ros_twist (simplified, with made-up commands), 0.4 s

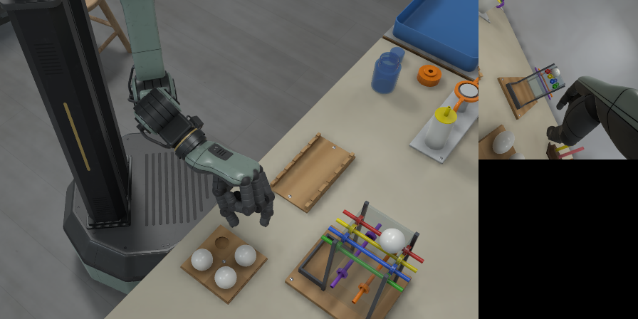R 280 -551 936, 16 -58 -80, 85 -32 41, 27, tips 19 24 149, 20 88 149, 8 52 89, -13 49 80. Base. Camera 217 -1129 1903, 5 59 -80, 100 -9 -1

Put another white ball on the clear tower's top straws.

twist: {linear: {x: -0.173, y: 0.058, z: -0.128}, angular: {x: -0.31, y: 0.13, z: -0.44}}
gripper: {position: 0.027}
thumb: {thumb_x: 0.000, thumb_y: 0.000, thumb_z: 0.000}
index: {index_x: 0.000, index_y: 0.000, index_z: 0.000}
middle: {middle_x: 0.000, middle_y: 0.000, middle_z: 0.000}
ring: {ring_x: 0.000, ring_y: 0.000, ring_z: 0.000}
cmd_vel: {linear: {x: 0.000, y: 0.000}, angular: {z: 0.000}}
